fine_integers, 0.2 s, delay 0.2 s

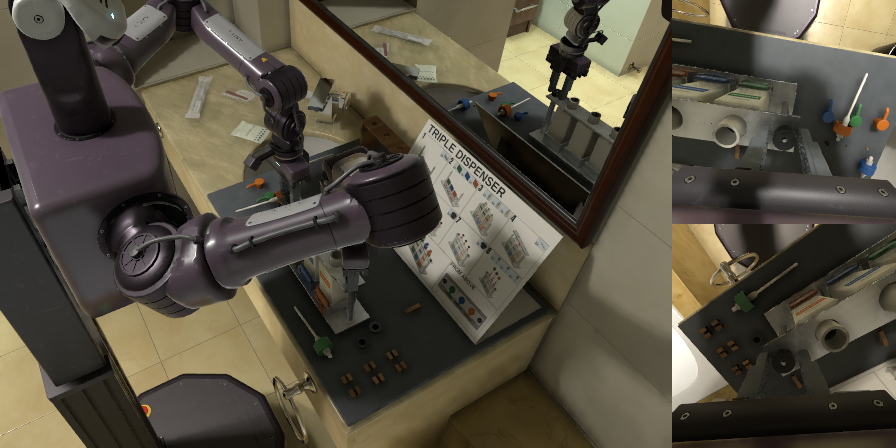R 416 -132 170, 0 0 -100, 44 90 0, 34. L 415 137 169, 0 0 -100, -7 100 0, 34. Base. Camera 31 -716 1080, 35 58 -73, 87 -50 1
41619,-13181,17016,-7105,-30598,17,3426,41501,13682,16877,1087,-31365,67,3377,0,0,0

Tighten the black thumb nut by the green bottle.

41593,-13213,17030,-7138,-30584,41,1727,41559,13666,16913,1129,-31351,43,1547,6,5,2
